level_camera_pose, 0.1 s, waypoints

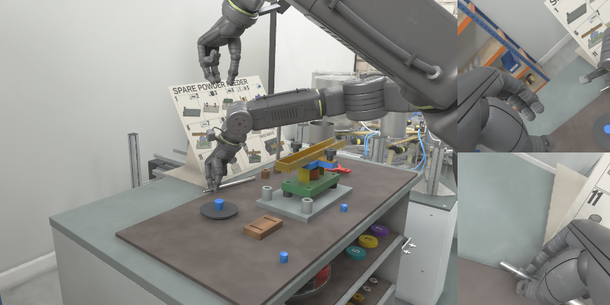R -39 378 936, -2 95 -32, -53 26 81, 2, tips 13 29 104, 13 48 105, 6 38 52, -9 35 47, -18 35 42. L -12 76 746, 0 100 0, 75 0 -66, 25, tips 13 -21 105, 20 -58 105, 5 -58 105, -8 -34 56, -18 -33 50. Base. Camera 397, 0 29 96, 100 0 0
R490595484498595468447526581002t500500500i500500500m500500500r500500500l500500500 L497519436500600500575500434025t500500500i500500500m500500500r500500500l500500500 B500500500

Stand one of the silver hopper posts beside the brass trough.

R490593484497596471445523580000t501509498i501491497m500499501l501499501 L497519437500600499575500434025t500501500i501500501 B500501500
